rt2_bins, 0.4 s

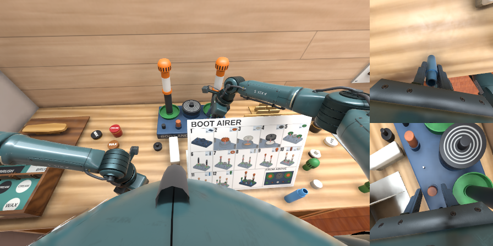R 568 -143 103, 6 35 -93, 98 -18 0, 48. L 278 160 63, 0 1 -100, -39 -92 -1, 25. Base. Head -3 49. Camera 107 -5 615, 65 -4 -76, -6 -100 0

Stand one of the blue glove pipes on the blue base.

0 121 119 192 125 128 121 144 128 128 128 128 128 128 203 128 128 128 128 128
